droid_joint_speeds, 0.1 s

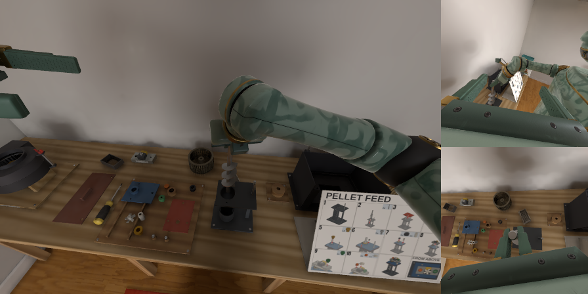R joints 83 13 -72 113 95 -126 -62, 461 19 404, 56 14 -82, 24 -97 -1, 14. L joints 31 54 30 134 -79 90 -34, 293 231 625, 29 -94 -16, -95 -30 0, 110. Torso joints 421. Base. Camera 123 9 698, 73 8 -67, 11 -99 0

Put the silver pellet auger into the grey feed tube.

[-0.16, -0.01, -0.10, -0.04, -0.18, 0.06, 0.03, 1.00, 0.00, 0.00, 0.00, 0.00, 0.00, 0.00, 0.00, 0.00, -0.001, 0.000, 0.000, 0.00]
